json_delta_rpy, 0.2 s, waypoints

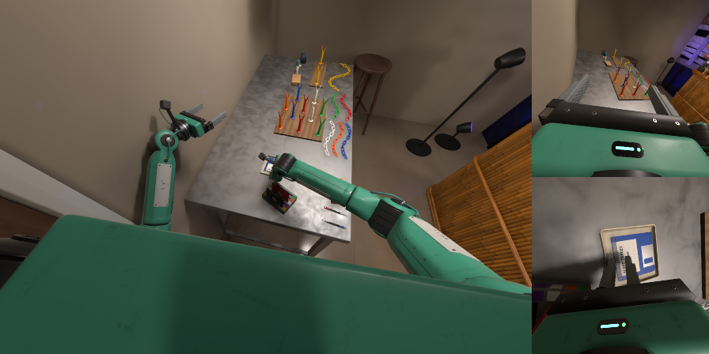R 641 64 30, 44 27 -86, 90 -14 41, 18. L 661 311 331, 91 -41 -7, -40 -91 12, 110. Camera 124 13 774, 53 9 -84, 17 -99 0

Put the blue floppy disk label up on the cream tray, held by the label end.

{"right": {"position": {"x": -4.9, "y": -0.8, "z": 15.0}, "rotation": {"roll": 0.6, "pitch": 0.0, "yaw": 0.1}}, "left": {"position": {"x": 0.3, "y": -0.3, "z": 0.0}, "rotation": {"roll": 0.0, "pitch": -0.1, "yaw": 0.0}}}
